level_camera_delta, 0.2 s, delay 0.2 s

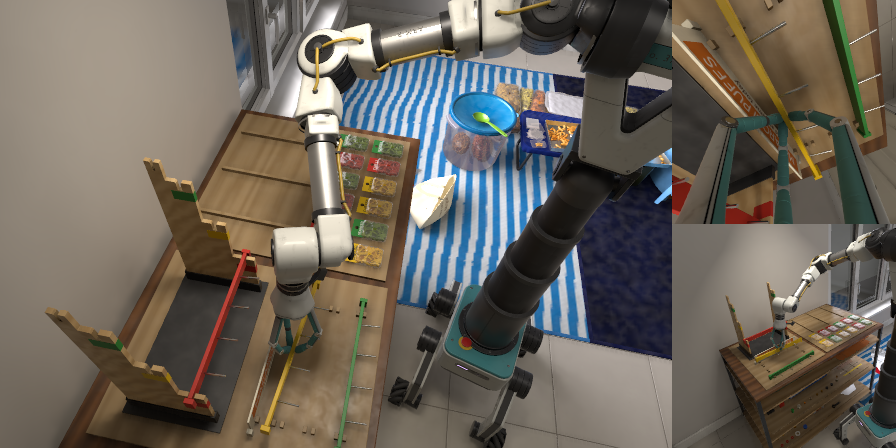R -59 939 403, -4 98 -17, 33 -15 -93, 4, tips 0 -7 199, 11 7 200, -5 1 198. Base. Camera 1020, 3 79 62, 100 -4 0

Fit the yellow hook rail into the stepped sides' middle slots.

R472378505500500502496t500509497i485491494m512495495 B500500500
